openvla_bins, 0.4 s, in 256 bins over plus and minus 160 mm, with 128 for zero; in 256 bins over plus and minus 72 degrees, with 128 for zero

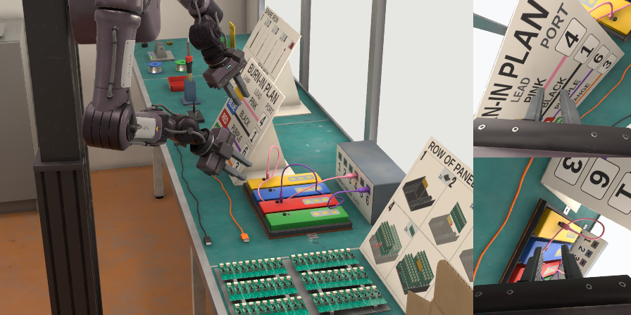R 18 31 1972, 71 48 51, 36 -88 32, 28. L 12 -163 2126, 44 73 52, -66 66 -36, 24. Base. Camera 917, -1 -91 -41

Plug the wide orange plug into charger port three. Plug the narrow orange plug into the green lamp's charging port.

126 140 108 177 152 177 65 129 127 129 161 177 158 55 128 128 128
